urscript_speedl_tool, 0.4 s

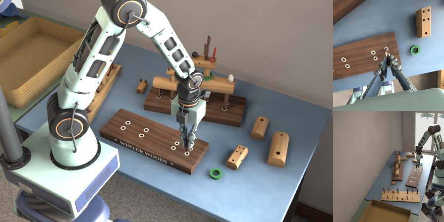R 49 1115 1051, 0 100 0, 87 0 -50, 11. Base. Camera 1208, -1 68 73, 100 2 0

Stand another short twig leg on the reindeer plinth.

speedl(in_tool([0.001, 0.000, 0.010, -0.01, -0.03, 0.00]), a=5)
rq_move(255)
set_base([0.000, 0.000, 0.000])
